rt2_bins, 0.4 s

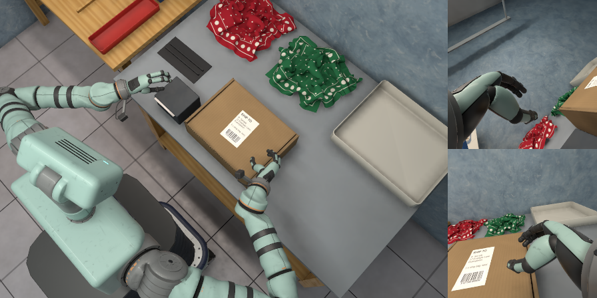R 501 -155 172, 32 73 -60, 92 -40 1, 40, tips 12 13 104, 18 66 105, 4 65 105. L 452 225 204, 74 -35 -57, -52 25 -82, 40, tips 12 -13 105, 18 -65 105, 4 -66 105. Base. Camera 165 -379 1367, 22 25 -94, 71 -70 -3

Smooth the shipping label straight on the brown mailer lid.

0 128 64 146 135 127 82 128 128 128 128 128 128 128 128 128 128 128 128 128 128 128 128 128 128 128 128 128 128 128 128 128 128 128 128 128
